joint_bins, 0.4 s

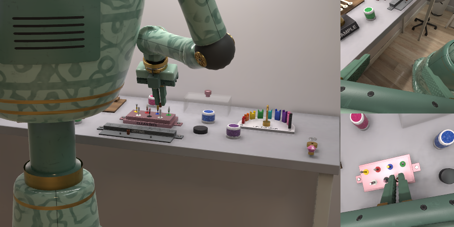R joints 1 27 -17 99 35 -90 78, 398 -327 75, 33 -18 -93, -49 -87 0, 7. L joints 7 36 -38 84 107 -59 94, 334 148 60, 9 -77 -63, -98 5 -20, 110. Torso joints 517. Base. Camera -1159 29 554, 92 -23 -31, -24 -97 2

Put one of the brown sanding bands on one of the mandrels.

128 127 126 123 124 134 127 0 128 128 128 128 128 128 128 255 128 128 128 128
